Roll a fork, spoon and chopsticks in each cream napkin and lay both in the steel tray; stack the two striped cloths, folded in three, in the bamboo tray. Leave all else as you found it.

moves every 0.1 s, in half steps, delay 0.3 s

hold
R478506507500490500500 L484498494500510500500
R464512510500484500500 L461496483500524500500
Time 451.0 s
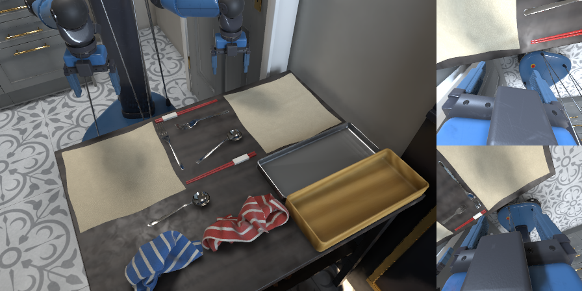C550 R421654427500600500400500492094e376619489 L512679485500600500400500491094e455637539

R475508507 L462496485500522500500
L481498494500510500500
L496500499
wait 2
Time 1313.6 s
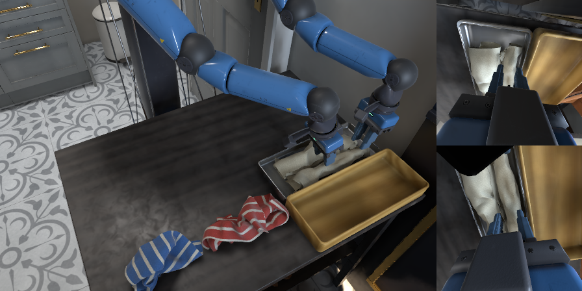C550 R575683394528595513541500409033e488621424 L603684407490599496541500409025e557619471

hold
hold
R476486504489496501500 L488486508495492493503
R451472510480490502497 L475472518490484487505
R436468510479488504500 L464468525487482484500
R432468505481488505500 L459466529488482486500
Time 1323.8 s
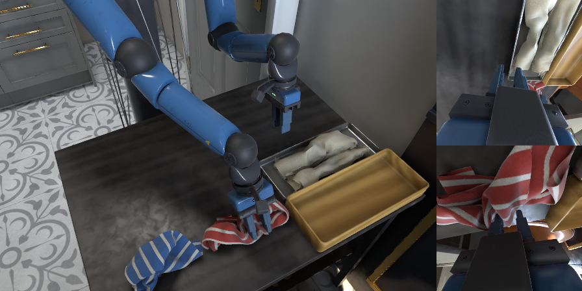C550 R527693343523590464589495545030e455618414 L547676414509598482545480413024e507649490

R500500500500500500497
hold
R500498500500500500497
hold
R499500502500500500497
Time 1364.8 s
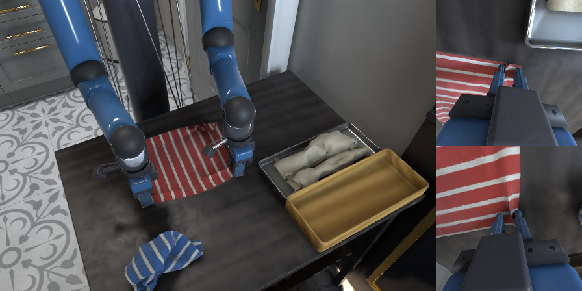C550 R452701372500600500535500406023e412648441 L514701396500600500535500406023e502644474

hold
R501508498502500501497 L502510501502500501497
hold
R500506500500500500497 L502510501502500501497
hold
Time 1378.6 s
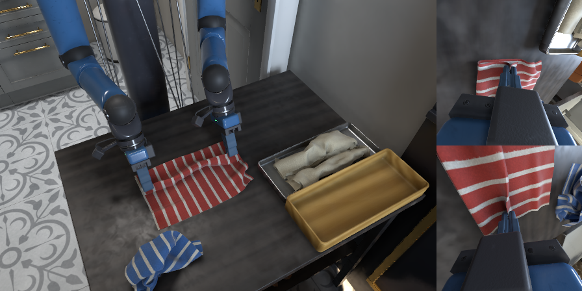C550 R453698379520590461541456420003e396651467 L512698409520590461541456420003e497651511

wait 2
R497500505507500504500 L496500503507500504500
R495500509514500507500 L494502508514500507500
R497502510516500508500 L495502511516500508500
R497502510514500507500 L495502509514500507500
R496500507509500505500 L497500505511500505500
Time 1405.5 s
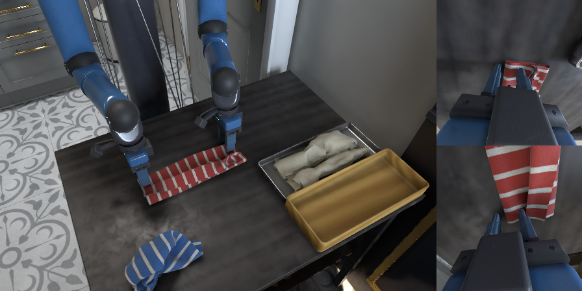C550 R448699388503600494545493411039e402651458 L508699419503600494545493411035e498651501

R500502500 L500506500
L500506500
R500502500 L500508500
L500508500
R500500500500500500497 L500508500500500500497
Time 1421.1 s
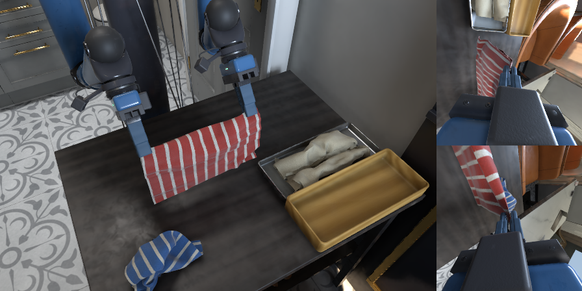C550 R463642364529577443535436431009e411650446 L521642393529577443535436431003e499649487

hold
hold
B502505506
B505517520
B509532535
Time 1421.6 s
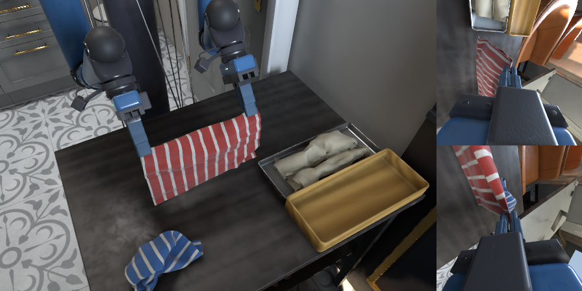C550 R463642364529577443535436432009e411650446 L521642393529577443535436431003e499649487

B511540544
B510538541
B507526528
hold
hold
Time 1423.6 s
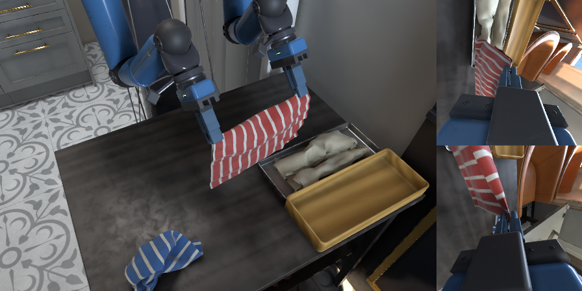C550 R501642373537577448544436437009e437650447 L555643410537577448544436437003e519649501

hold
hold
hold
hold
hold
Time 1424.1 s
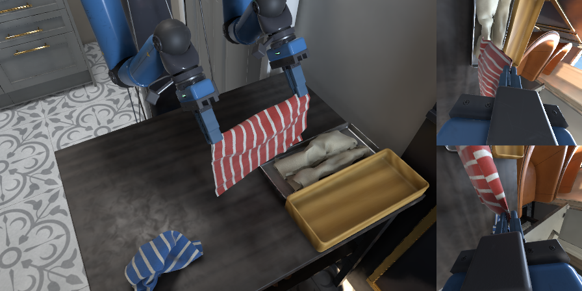C550 R500642373537577448544436437009e437650447 L554642410537577448544436437003e519649501

hold
hold
hold
hold
hold
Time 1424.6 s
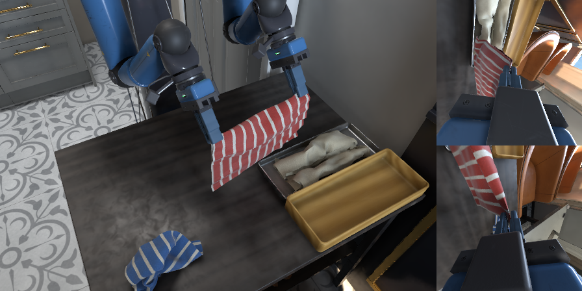C550 R500642373537577448544436437009e437650447 L554642410537577448544436437003e519649501

hold
hold
hold
hold
hold
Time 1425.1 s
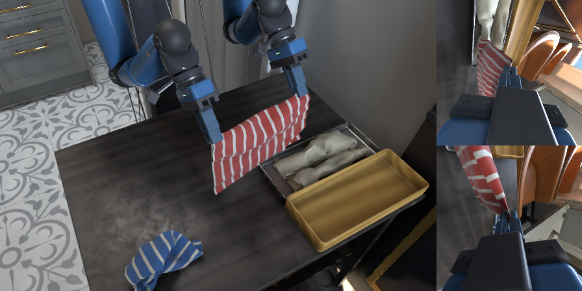C550 R500642373537577448544436437009e437650447 L554642410537577448544436437003e519649501

hold
hold
hold
hold
hold
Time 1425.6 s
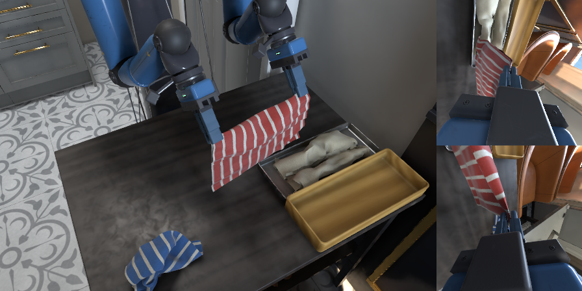C550 R501642373537577448544436437009e437650447 L554642410537577448544436437003e519649501

hold
R522484496495502497500 L523484494495502497500
R544470489492502494500 L548470487492502494500
R552468488492502494500 L560466484492502494500
R555470487492502494500 L563470483490502493500
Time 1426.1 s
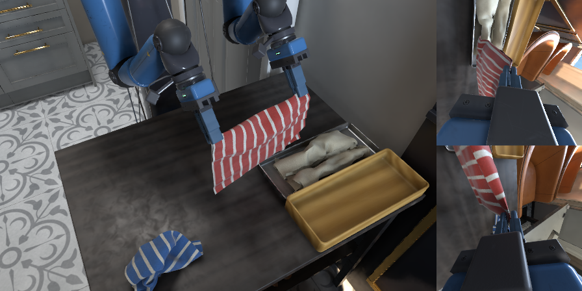C550 R501642373537577448544436437009e437650447 L554642410537577448544436437003e519649501

R557478489492504494500 L563480483492504494500
R557486489493504495500 L561486482493504495500
R559494490495504497500 L564492482493504495500
R561496489495504497500 L565494480495504497500
R561496489495504497500 L565496480495504497500
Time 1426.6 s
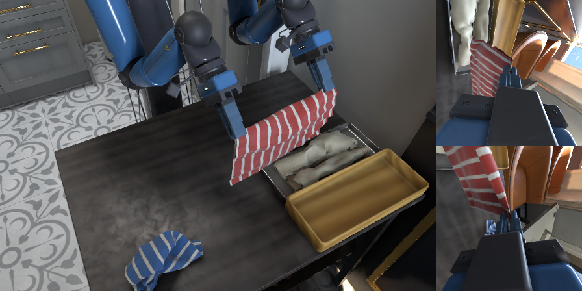C550 R515635369539571441539429441009e446647442 L570635406539571441539429441003e524647496

R561496489495504497500 L565496480495504497500
R560498491495504497500 L567498481495504497500
R559496490495504497500 L567496481495504497500
R558496487495504497500 L563496480495504497500
R556498486494504498500 L559498478495504497500
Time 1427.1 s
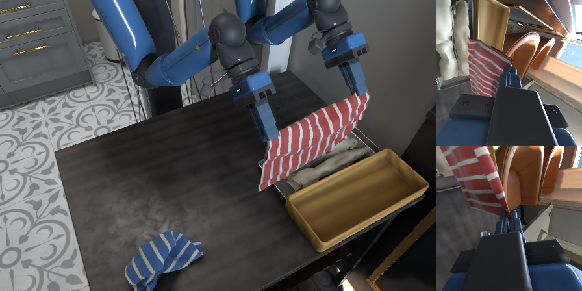C550 R531634366539567436534425443009e456644439 L588634400539567436534425443003e532644491

R553500481494504498500 L556500473495504497500
R547502474495504497500 L552500468494504498500
R544502472 L549502466494502498500
R542504471497502498500 L544504465495502497500
R542504468495502497500 L544504465497502498500
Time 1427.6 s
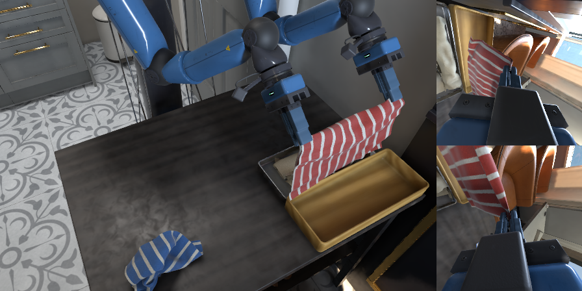C550 R547634362537563431530422445009e466638436 L605634394538563432530422445003e541640487

R542502468495502497500 L546502466497502498500
R539502469 L543502467495502497500
R537504472497500498500 L537504468
R529504476497500498500 L528504473497500498500
R519504479 L520504478
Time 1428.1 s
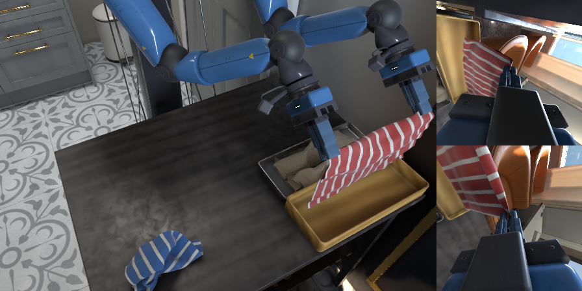C550 R559635354537559428527419448009e474632432 L618635384537559429527419447003e549634481

R513504482498500499500 L515504481
R511506484 L511504484498500499500
R510508485498500499500 L509508484
R509508487 L509508487
R507514490 L506514492
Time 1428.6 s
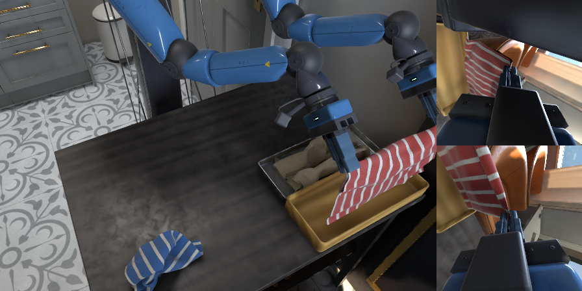C550 R567636347537557427526418449009e479627428 L626636377538557427526418449003e554629476

R503520495 L503520495
R501524498 L501524498
R500524500 L500524500
R498524499502500501500 L500522500502500501500
R498520499 L500520500
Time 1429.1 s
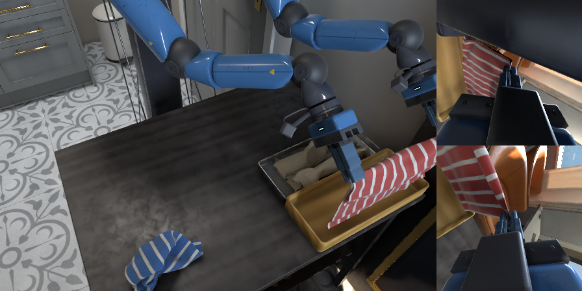C550 R569640344538556427525417450009e480625427 L628640374538556427525417450003e555627475

R500514500 L500514500
R500508500 L500508500
hold
hold
hold
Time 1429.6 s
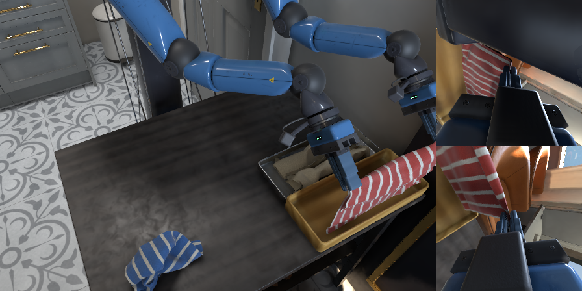C550 R569646343537557427526418449009e480626427 L628646373538557427526418449003e554628475

hold
hold
hold
hold
hold
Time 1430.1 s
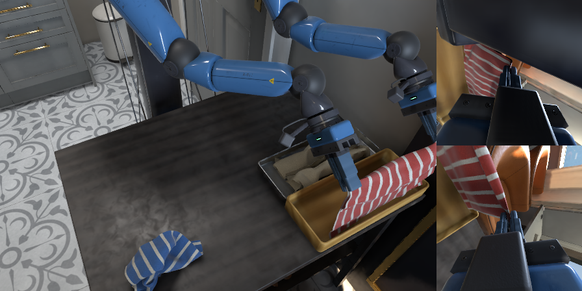C550 R569647343537557427526418449009e480626427 L628646373538557427526418449003e554628475

hold
hold
hold
hold
hold
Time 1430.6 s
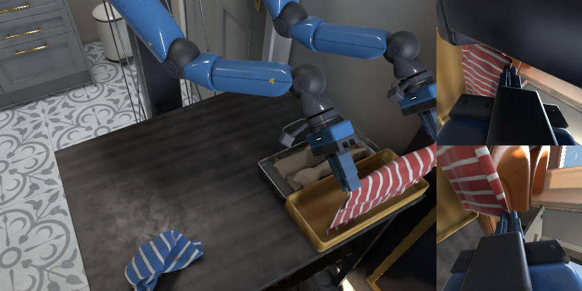C550 R569646343537557427526418449009e480626427 L628646373538557427526418449003e554628475

hold
R498510503502500501500 L498508503502502501500
R494520505503500502500 L494520505503502502500
R493524507505500503500 L491526506505500503500
R491524509505500503500 L490526508505500503500
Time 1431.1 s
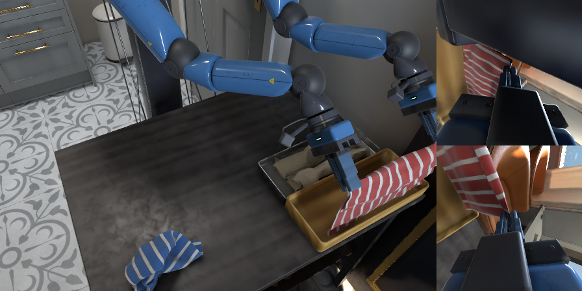C550 R569646343537557427526418449009e480626427 L628646373538557427526418449003e554628475

R490528515505500503500 L490528515505500503500
R488530521508500503500 L488530521508500503500
R487530525509500504500 L487530525508500503500
R485532528509500504500 L485532528509500504500
R483536532509500504500 L483536535509500504500
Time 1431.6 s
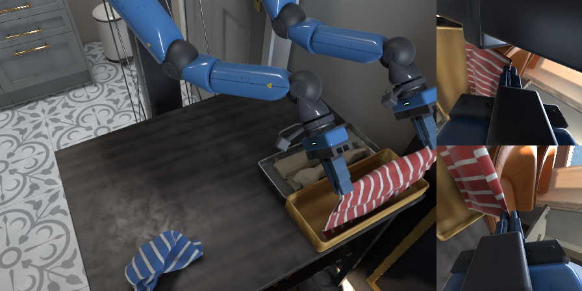C550 R567653346536561429528421446009e478628428 L626653376535561429528421445003e553629477

R481540538508500506500 L481538538509500504500
R481538541508500506500 L481540538508500506500
R480538539511500505500 L482538539510500507500
R480536535509500504500 L481538538511500505500
R482536536509500504500 L480534535509500504500
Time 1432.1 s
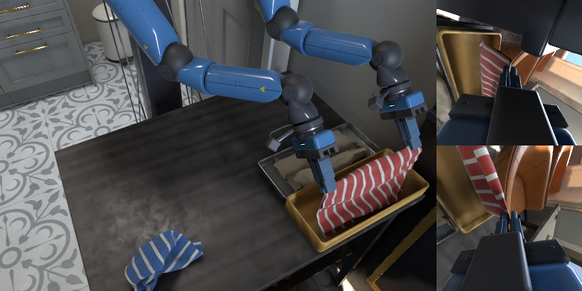C550 R563663354533568435531427439009e474632431 L622663384533568435531427439003e550634481

R484530533508500503500 L483532532508500503500
R486524527507500505500 L488524528506500502500
R489518519505500503500 L491518520505500503500
R495510511 L495508511503500502500
R498504503
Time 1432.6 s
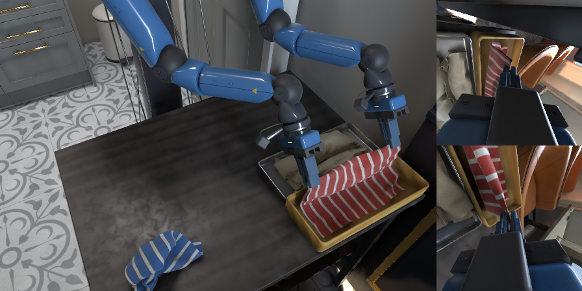C550 R558673364530575441534434433009e470636436 L617673394530575441534434433003e545638487

hold
hold
L500500500
hold
hold
R508502489498500499500 L506502487498500499500
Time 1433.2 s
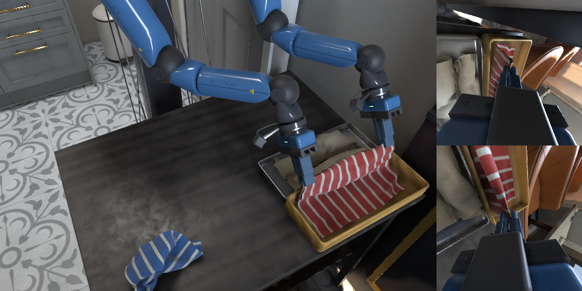C550 R556676367529577443535436432009e469637437 L616675397529577443535436431003e544639488

R516506477497500498500 L514506476497500498500
R518510471497502498500 L516510470497500498500
R516512470 L516512470497500498500
R516512470498500499500 L516514470497500498500
R516516470 L516516470
R516520470 L516518470
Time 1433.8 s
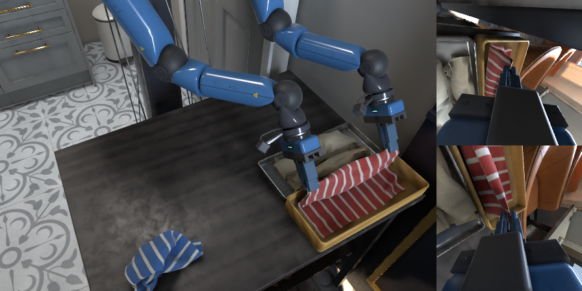C550 R559677362530575441534434433009e471635435 L618677392530575441534434433003e547637486

R516522470 L516520470
R514524473 L514522473
R512524476 L512524476502500501500
R511522478502500501500 L511524478
R509520480 L509520480502500501500
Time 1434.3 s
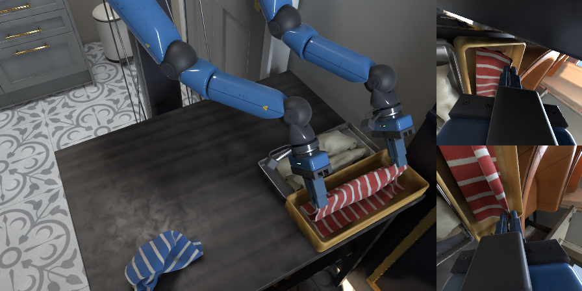C550 R564682354530575441533434433009e478628429 L623682384530574440533433434003e552631478

R508518486502500501500 L508518486
R505516489 L505514489502500501500
R503512492502500501500 L504512491
R502508494 L503508492502500501500
R502506497503500500500 L500506497
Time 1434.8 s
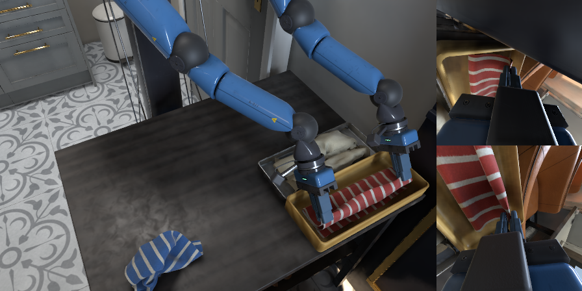C550 R567688348529576441534434432009e485619422 L626688378530575441534434433003e558622471

L500502500
L500500500
hold
hold
R498500503500500500515 L499500502500500500517
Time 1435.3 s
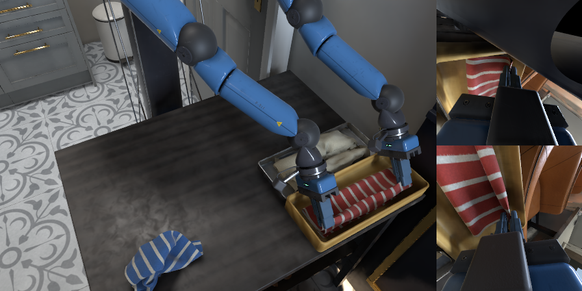C550 R568691346529577443534436431009e490611419 L626691376529576442534435432003e561616467

R497500505 L498500506
hold
L499498502
hold
hold
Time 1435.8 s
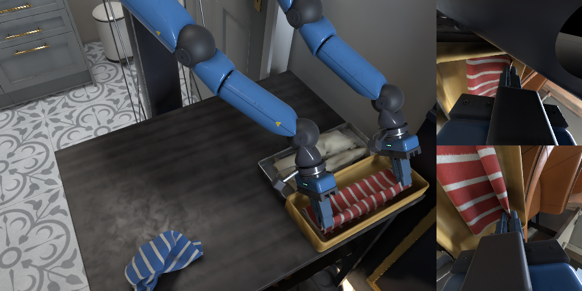C550 R567691347529577443534436431009e488613420 L626691377529576442534435432003e560617467

hold
hold
R496484509 L494484508
R491468516 L491468516
R489462522 L489462522
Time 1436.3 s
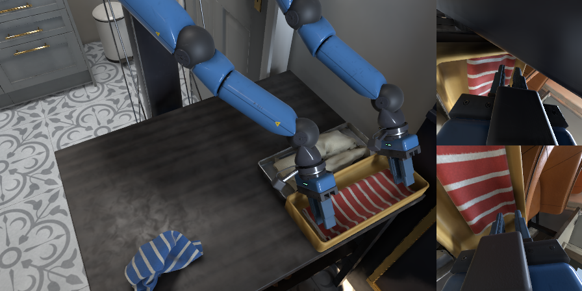C550 R567691347529577443534436431024e488614420 L626691377529576442534435432020e560618468

R489460522 L489460522
R485464521502500501500 L484464523502498501500
R480466522503498502500 L480466525504498501503
R466470525505498503500 L468472529508498503500
R450476529508496506503 L453476536510498507505
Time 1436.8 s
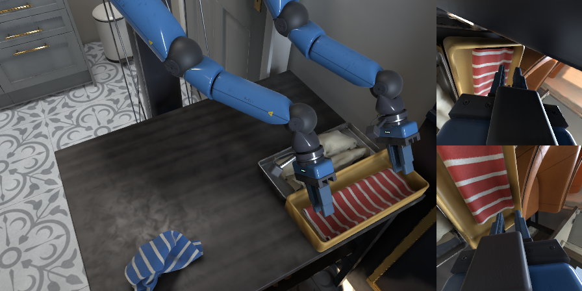C550 R565682352529577443534436431024e481624426 L624682382529576442535435432020e555627474

R442478530511496508500 L444478541513496506500
R437480531514496508505 L440480544514496508504
R434482532514496508500 L439482542514496508500
R434484532513496509506 L437482544514496508500
R434484532513494509500 L436484546516494509500
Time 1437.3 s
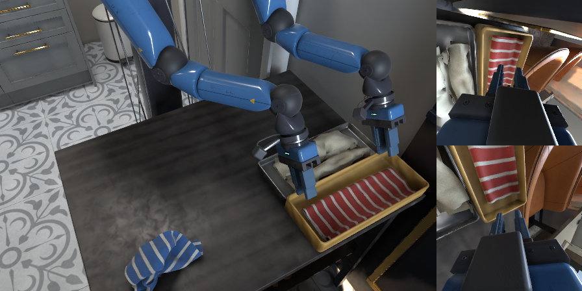C550 R553675359527582450539443428024e471634431 L612675391527582450539443428028e547635481

R433486529514494508500 L435488545516494509504
R431492522514496508500 L429494545516494509500
R430498517513496509503 L425500548515494510500
R429502511511496508500 L423504546515494510500
R427504510511496508500 L422508545515496510504
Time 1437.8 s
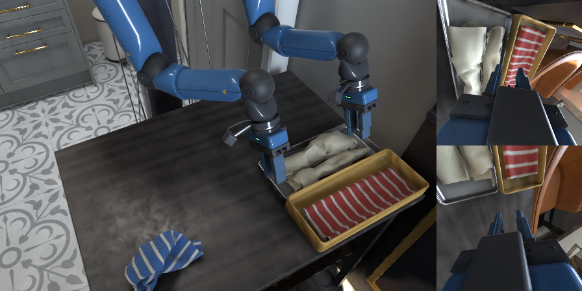C550 R535670368523590462547456424030e460641435 L595671404523590463547457423032e538641487

R427504510511496508500 L426508543513496509500
R429504511510496507503 L435508540511496508500
R434504510510496507500 L453506528508496506500
R440502509508496506500 L472504515505498503500
R459502506507498505500 L489502505
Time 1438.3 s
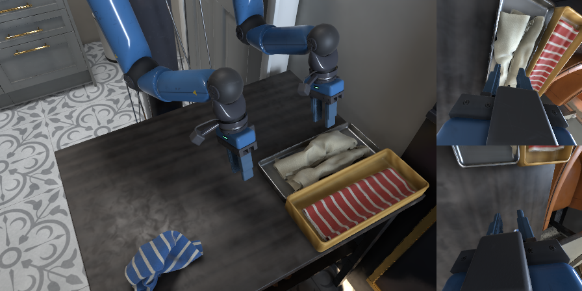C550 R515671371518595473553468421036e450645437 L574672416517596476554470421036e529646494

R478502504 L499500502502500501500
R492500501
hold
hold
hold
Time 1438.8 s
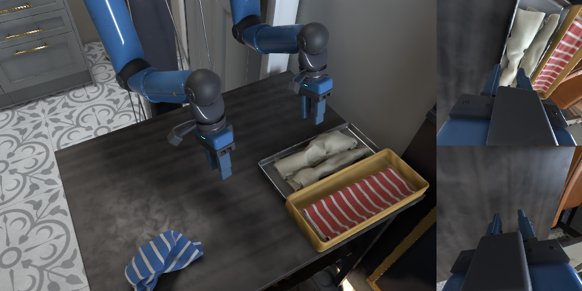C550 R503672373515597479555474421036e444647439 L569672419515597479555474421036e526647497

B498494493
B494482481
B490471469
B487465463
B487466463
R496498500500500500500 B490473471
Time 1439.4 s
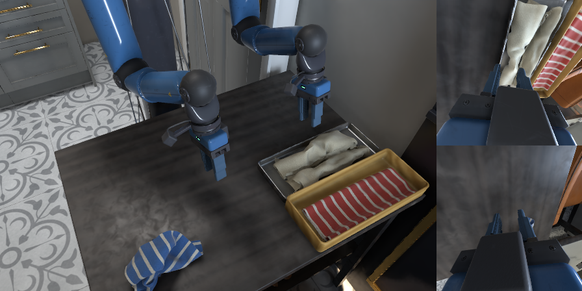C550 R498672372514597478554474420036e439647439 L565673416514597479554475419036e523647494

B495486484
hold
hold
hold
hold
